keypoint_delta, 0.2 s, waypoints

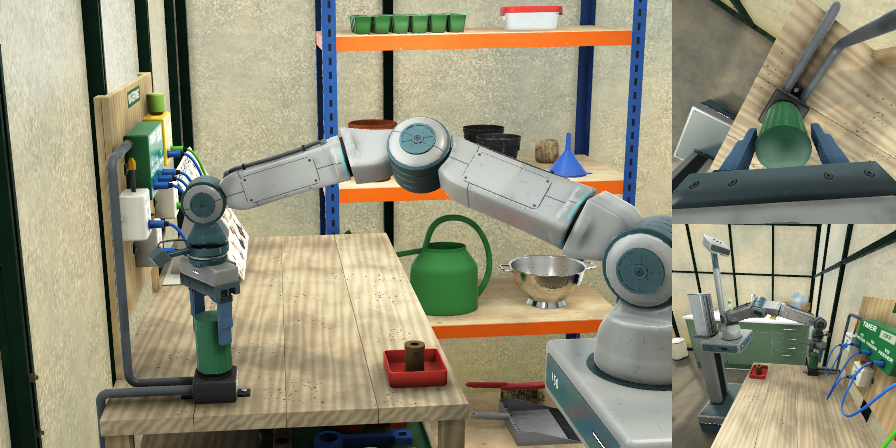R -216 533 1436, 0 100 1, -64 0 77, 68. Base. Camera 650, 0 24 97, 100 2 0

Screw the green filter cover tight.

R499499500525500534477500471 B500500500
